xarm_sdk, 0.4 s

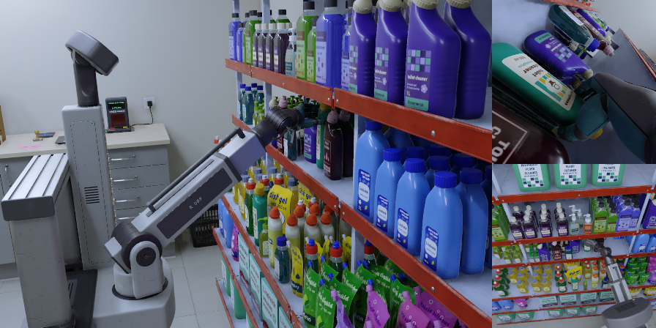R 722 249 505, 100 0 -7, -1 100 -3, 64, tips 16 7 123, 21 86 123, 4 86 123, -12 85 120, -28 79 107. Base. Camera 78 -1336 832, 21 94 -27, 97 -23 -4
arm.set_servo_cartesian([721.5, 248.7, 504.9, -155.2, 85.6, -155.0])
arm.set_gripper_position(582)
arm.move_thumb(16.1, 7.0, 122.9)
arm.move_index(21.3, 85.8, 122.6)
arm.move_middle(4.2, 85.7, 123.2)
arm.move_ring(-12.0, 84.7, 119.7)
arm.move_little(-27.9, 79.4, 106.9)
base.move(0.0, 0.0, 0.0)

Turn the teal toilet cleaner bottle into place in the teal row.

arm.set_servo_cartesian([721.3, 248.5, 496.7, -154.1, 85.7, -153.7])
arm.set_gripper_position(467)
arm.move_thumb(15.5, 11.0, 122.9)
arm.move_index(21.6, 82.9, 123.1)
arm.move_middle(4.0, 84.8, 123.2)
arm.move_ring(-11.7, 84.4, 119.7)
arm.move_little(-27.9, 80.1, 106.6)
base.move(-0.1, 0.0, 0.0)
